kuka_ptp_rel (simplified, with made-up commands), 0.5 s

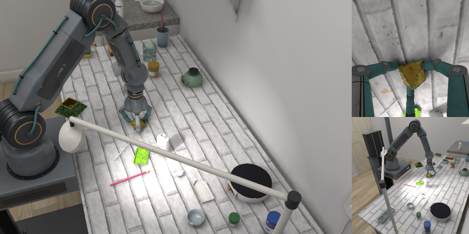R joints -22 42 120 -5 21 57, 451 162 7, 0 0 -100, 76 -65 0, 58, tips 0 -37 139, 32 18 139, -32 19 139. Torso joints 453. Camera 211 -840 1003, 28 68 -68, 94 -35 4

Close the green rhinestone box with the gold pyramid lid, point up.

PTP_REL {A1 0.03, A2 -0.08, A3 0.08, A4 -0.02, A5 -0.01, A6 -0.01}
GRIP(38.0)
SET_thumb({thumb_x 0.0, thumb_y 4.3, thumb_z -4.6})
SET_index({index_x -5.1, index_y -2.1, index_z -4.9})
SET_middle({middle_x 4.5, middle_y -3.3, middle_z -5.0})
